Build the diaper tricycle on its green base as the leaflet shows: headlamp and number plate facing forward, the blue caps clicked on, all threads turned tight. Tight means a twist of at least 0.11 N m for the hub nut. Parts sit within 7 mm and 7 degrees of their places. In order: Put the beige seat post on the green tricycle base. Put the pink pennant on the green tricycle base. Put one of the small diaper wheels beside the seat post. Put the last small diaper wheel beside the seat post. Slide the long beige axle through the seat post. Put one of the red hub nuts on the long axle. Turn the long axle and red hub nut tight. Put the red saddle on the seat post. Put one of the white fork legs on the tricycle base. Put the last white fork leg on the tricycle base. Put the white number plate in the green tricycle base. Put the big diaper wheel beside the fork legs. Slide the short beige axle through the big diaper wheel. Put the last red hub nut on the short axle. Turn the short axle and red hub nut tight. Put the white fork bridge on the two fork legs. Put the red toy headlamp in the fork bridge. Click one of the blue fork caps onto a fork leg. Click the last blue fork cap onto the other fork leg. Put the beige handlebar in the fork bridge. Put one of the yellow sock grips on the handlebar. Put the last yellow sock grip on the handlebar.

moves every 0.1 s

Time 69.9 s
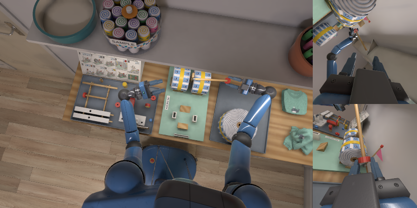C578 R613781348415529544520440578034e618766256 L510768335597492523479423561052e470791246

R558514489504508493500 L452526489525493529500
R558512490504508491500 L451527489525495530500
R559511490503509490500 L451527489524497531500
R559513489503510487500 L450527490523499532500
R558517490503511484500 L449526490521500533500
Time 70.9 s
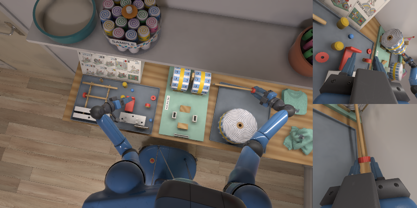C578 R661805341453553570512425565034e630766246 L455798323555567550580441491052e464793235

R487508504 L452531490506504538500
R492502502 L460530491503504536500
L471529493500504531500
L484525497498503522500
L494520501498502513500
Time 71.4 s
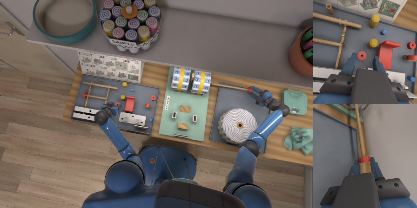C578 R657808342454553571511424564034e627769245 L437813318513585550598495483052e470794228

L498512502
hold
hold
hold
hold
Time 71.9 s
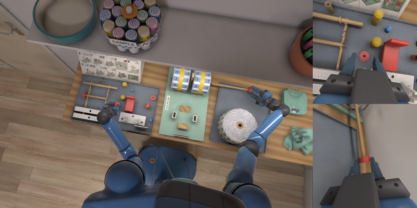C578 R657808342454553571511424564034e627769245 L436817319510586549598499482052e471794227

L501507504499500501500
L501515508
L502519510
L502518510
L501513507
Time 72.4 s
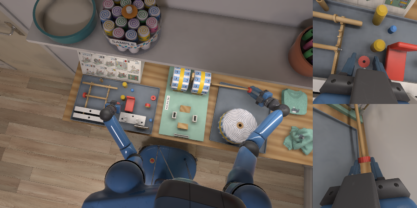C578 R657808342454553571511424564034e627769245 L437825324509587548598500482052e470794228

L500506504501500500460
L500502501501500500460
L500501499500500500460
L500500499
L500500500500500500461
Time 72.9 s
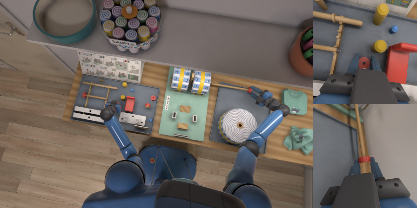C578 R657808342454553571511424564034e627769245 L437826324509587549598500482034e470794228

hold
R499500500 L500499500
R496499499 L500496500
R492499499499501500500 L500491500
R489499500 L501485499
R487500501 L503478498500500499500
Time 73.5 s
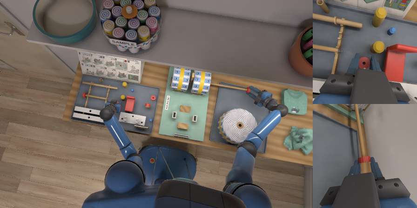C578 R654807342455554571512425565034e624771244 L437822324509587549598500482034e470794229

R485499503 L510467495500500496500
R483500503 L520457493499501493500
R478499504 L534456499498502486500
R471500505 L545461508497502480500
R466500506 L552475519495501475500
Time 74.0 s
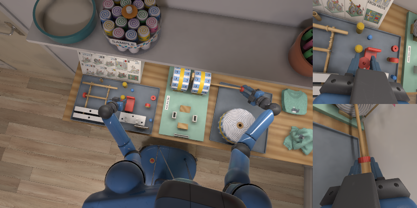C578 R643807344455554571512425565034e617776242 L451802324526584547596481481034e467793235

R464500507 L556488528493500470500
R468500506 L558497533492498467500
R474499505 L557502535491497467500
R481499503 L556505534490496466500
R485500502 L556506533489495465500
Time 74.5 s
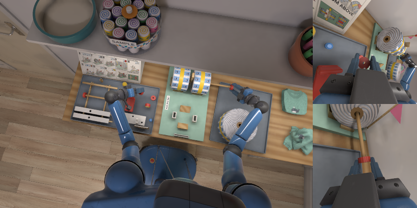C578 R627807347455554571511425565034e608781240 L481800341569562537569428491034e465790248

R486500502 L556507533488495466500
R485499502 L554508533487495467500
R480499503 L552509534486495470500
R475499505 L549510534486496474500
R468500506 L542509531488497481500
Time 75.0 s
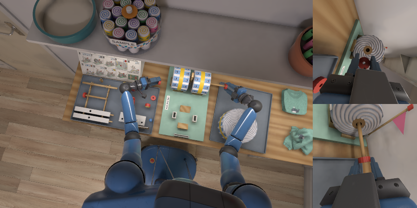C578 R617807349455554571511425565034e603784239 L510804359592523532519403516034e469785261

R464500506 L534508525491498487500
R463499506 L525506516494499492500
R464499506 L517504509497499496500
R468499505 L509502503
R474499504
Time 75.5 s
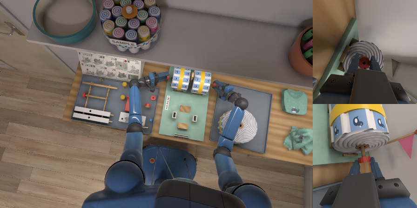C578 R598807352455554571511425565034e595786237 L523807367594514532505404526034e472780271

R483499503
R490499501
hold
R499499500 L500499500
hold
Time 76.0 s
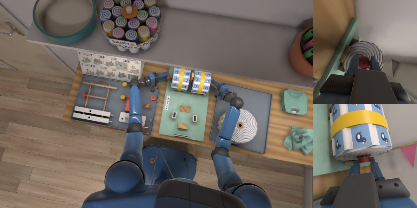C578 R593807353455554571511425565034e593787237 L523807367594514532505404526034e472780271

hold
hold
R500500500 L501499500500500499500
L504498499500501499500
L506498499
L506498499
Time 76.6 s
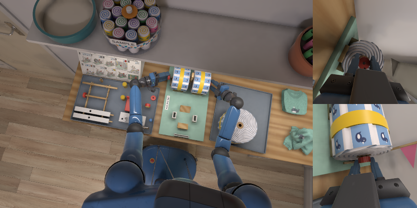C578 R593807353455554571511425565034e593787237 L524807367594513532505404526034e472780271

L507499498
L507500498
L505500499
L503499499
hold
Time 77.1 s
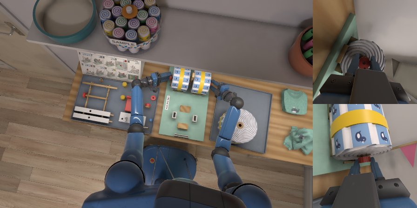C578 R593807353455554571512425565034e593787237 L527807367594513532505403526034e474780270

L502500499
hold
hold
hold
R498500500489500502500
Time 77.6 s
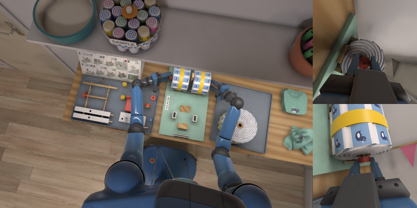C578 R593807353455554571511425565034e593787237 L527807366594513532505403526034e474780270

R498501499476500504500 L502499500501500499500
R498502498468500506500 L502499500503500499500
R498503497463500507500
R498502497463500507500 L502499500502500499500
R499501497466500507500 L501498500503500499500
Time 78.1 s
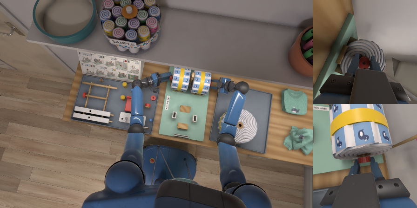C578 R593808352448579532517473595034e599772258 L527807367594512532504403522034e474780270

R499500497470500506500
R499499497475500504512 L501499499502500499512
R499499497484500503500
R499499498493500501500
hold
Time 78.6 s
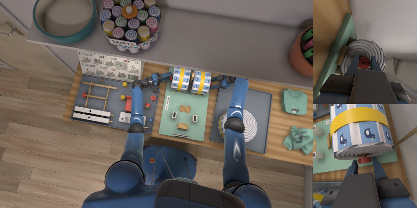C578 R593809351442581501517511598046e603753274 L527807367594510533504402519042e474780270

hold
R501499500504500499500 L499500500494499501500
R501500501511500498500 L499501500485496503500
R500501501517500496500 L499502498477494507500
R500500501522501495500 L499502497471493509500
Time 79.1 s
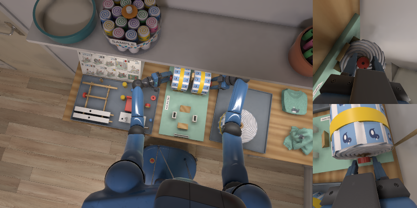C578 R593809352445583513517496598046e602762268 L527807366591522534507408539046e474782267

R500498501526501494500 L499502497466492512500
R501498501528501493500 L499502496463492514500
R501499503530501493500 L498502497461492516500
R501499503531501493500 L498503496459493518500
R500498503530501493500 L498501496460495519500
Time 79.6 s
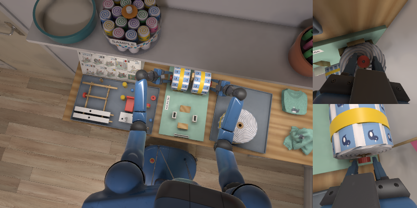C578 R593808352455573551515450585046e595782245 L526808365578560519516451586046e478776276

R500498502528502493500 L498500497463497518500
R501498501525502495500 L498499497468498515500
R501499500519501496500 L499498497475500512500
R501499500513501497483 L499498498483501509483
R500499500507501499500 L499499499491500505500
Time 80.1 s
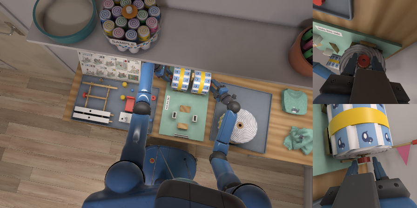C578 R594807353463546581509416553046e591789230 L525808363556579477518516597046e484752298

L500500499
hold
hold
hold
R499500500499500500500 L500500500503500499500
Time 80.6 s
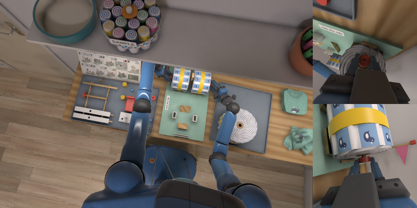C578 R594807353463545582510415551034e590790230 L525808363555580475517518597034e484750299

R499500500494500501500 L501501501509500498500
R499500500489499502500 L501500501516500497500
R499501500484499503500 L501500501522500496500
R499502499481500504500 L501500502526500495500
R499501498478500504500 L501500503531501494500
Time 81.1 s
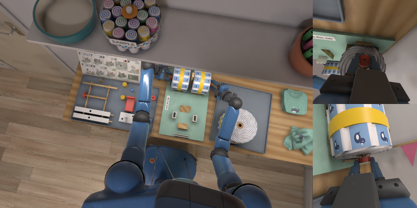C578 R594807353461560570512429569034e593786237 L525808364560580501517486597034e482769284

R499501498475500505500 L501499503536501493500
R499501499472500505500 L501499503539500492500
R499501498472500505500 L501498503539500492500
R499501498472501505500 L501497503539500493500
R499502499473501506500 L502496503539500493500
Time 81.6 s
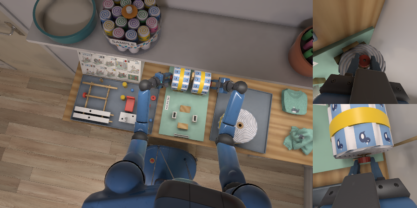C578 R593808352455583532516472595034e598773257 L526807365569553550512424564034e478787257

R499500499475500505500 L501497502537500493500
R499500499478500504500 L501497501532500493500
R499500499482501503500 L500498501526500494500
R499500500486501503500 L500498501520500496500
R499500500491500502512 L500499501513500497512
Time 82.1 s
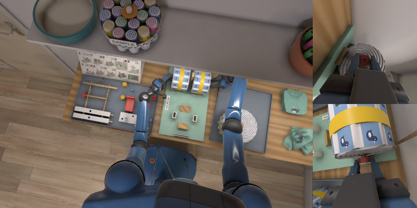C578 R593808351449586501517509598034e602753275 L526806366572514568503402517034e477791246

hold
hold
hold
hold
hold
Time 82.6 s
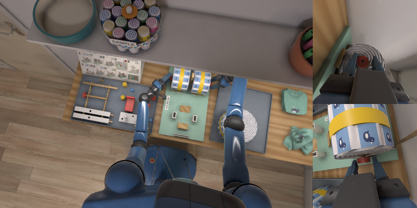C578 R593808351448585496517515597046e602750277 L526806366572507569502400509046e477791247

R501499500503500500500 L500500499496500501500
R501499500507500499500 L500500499490500502500
R500500500513501498500 L501501499482500503500
R500500501518501497500 L501501499475500505500
R500500501522500496500 L500502499469500506500
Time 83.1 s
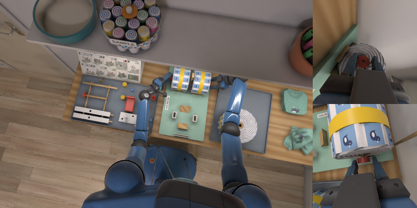C578 R593808351451586512518496598046e600763268 L526807366572528564506406534046e477790248

R500500502526500495500 L499503499463500507500
R500500502529500495500 L498504498459500508500
R500499502530500495500 L498503497458499508500
R500499502530500495500 L499503497457499508500
R501499502529500495500 L499502496457500508500
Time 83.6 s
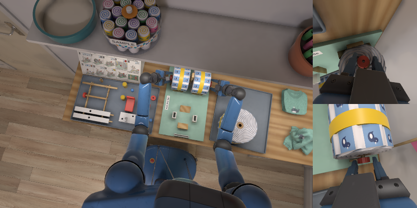C578 R593808352458572555514445582046e595782245 L526808365564572525515456588046e480779271

R501498502527501495500 L499500496461501507500
R500498502524501496500 L500499496467501506500
R500499501516500498483 L500499497478500505483
R500500500507500499500 L500499498490500503500
L500500498
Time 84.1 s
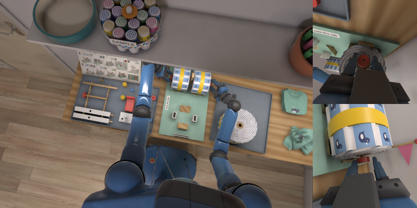C578 R594807353463551577511419558041e591789232 L526808363557581485517506598038e483759292

hold
hold
R500499500
R500500500496500501494 L500500501507500499493
R500500500488500503500 L500500502518500497504
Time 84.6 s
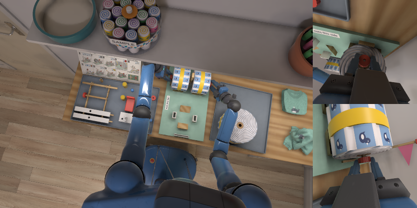C578 R594807353463552577511420559035e591788233 L526808363557581486517505598035e483761291

R499500499480500504500 L500500502528500494500
R499501497474500505500 L501500503536500493500
R499501497471500506500 L501499503541500493500
R499501498471500506500 L501497503542500492500
R500501498471500505500 L501497503542501492500
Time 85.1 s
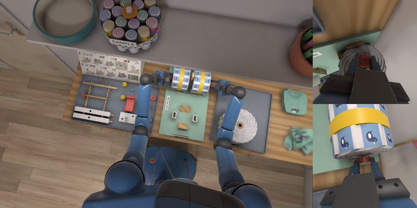C578 R593808352456578544515458590035e596778251 L526808365566564538514439578035e479784264

R500501498471501505500 L501496503542501492500
R499500498473501505500 L501496502539500493500
R499499499476501505500 L500497501535500494500
R499499499480500504500 L500498501529500495500
R499499500485500502500 L500499501522500496500
